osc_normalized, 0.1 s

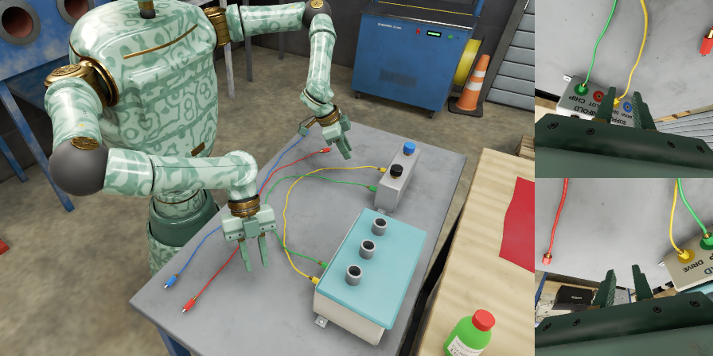R 535 -246 90, 39 -31 -87, 64 77 1, 27. L 544 233 91, 47 18 -86, -36 93 0, 27. Base. Camera 813 -607 747, -42 62 -67, 84 54 -2

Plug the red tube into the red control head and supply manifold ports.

[-0.064, -0.080, -0.014, -0.001, 0.001, -0.106, 0.50, -0.067, 0.041, -0.010, -0.008, -0.005, 0.060, 0.50, 0.000, 0.000, 0.000]
